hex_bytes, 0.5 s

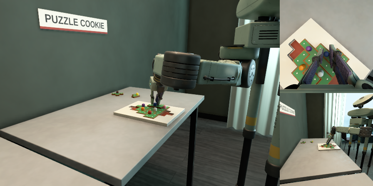R 80 284 985, -10 88 47, 98 0 21, 17. Base. Camera 336, 0 24 97, 100 0 0

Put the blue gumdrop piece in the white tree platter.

7E47FC843800800800E59800800800
